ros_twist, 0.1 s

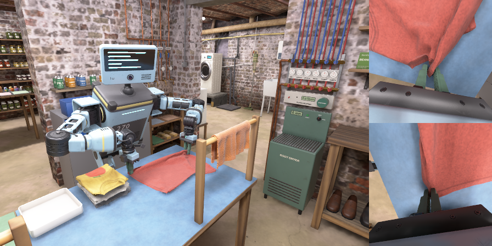R 384 -188 848, 0 0 -100, 99 11 0, 5. L 434 220 843, 0 -11 -99, -100 -7 0, 17. Base. Camera 1307 -733 1478, -65 69 -32, 73 69 1

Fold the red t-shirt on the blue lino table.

right_twist: {linear: {x: 0.000, y: 0.000, z: 0.000}, angular: {x: 0.00, y: 0.00, z: 0.00}}
right_gripper: {position: 0.006}
left_twist: {linear: {x: 0.000, y: 0.000, z: 0.007}, angular: {x: 0.00, y: 0.00, z: 0.00}}
left_gripper: {position: 0.022}
cmd_vel: {linear: {x: 0.000, y: 0.000}, angular: {z: 0.00}}
